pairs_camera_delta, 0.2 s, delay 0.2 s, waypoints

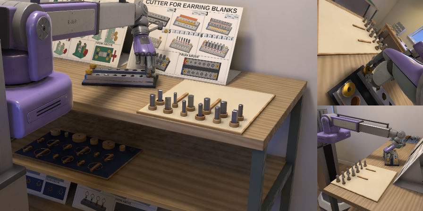R -34 -120 1862, 0 94 34, 28 32 -90, 16, tips 11 33 121, 24 65 123, 6 62 122, -8 29 64, -17 31 57. Base. Camera 626, 1 -93 -37

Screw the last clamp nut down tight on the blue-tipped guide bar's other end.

position x=+1 y=+0 z=+0 rotation rx=-0.2 ry=-2.2 rz=-0.8 grip=-13 thumb thumb_x=+2 thumb_y=+3 thumb_z=-1 index index_x=+0 index_y=-1 index_z=-1 middle middle_x=+0 middle_y=-1 middle_z=+0 ring ring_x=+0 ring_y=-1 ring_z=-1 little little_x=+1 little_y=-1 little_z=+2 | base forward=+0 left=+0 turn_left=+0.0
